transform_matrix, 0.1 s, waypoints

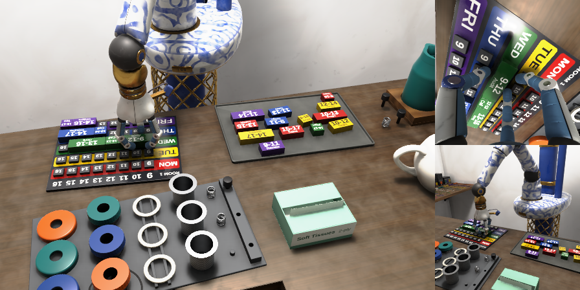R 501 -40 31, -5 -1 -100, 98 17 -5, 43, tips 0 -42 147, 18 15 146, -21 12 147. Base. Camera 1272 171 706, -75 -2 -66, -4 100 1
matrix: -0.168 0.985 -0.048 0.501 0.986 0.168 -0.007 -0.040 0.002 -0.049 -0.999 0.031; gripper: 0.043; thumb: 0.000 -0.042 0.147; index: 0.018 0.015 0.146; middle: -0.021 0.012 0.147
base: 0.000 0.000 0.000

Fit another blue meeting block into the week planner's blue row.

matrix: -0.167 0.985 -0.048 0.501 0.986 0.167 -0.007 -0.040 0.001 -0.049 -0.999 0.031; gripper: 0.039; thumb: 0.000 -0.037 0.147; index: 0.019 0.012 0.147; middle: -0.020 0.011 0.147
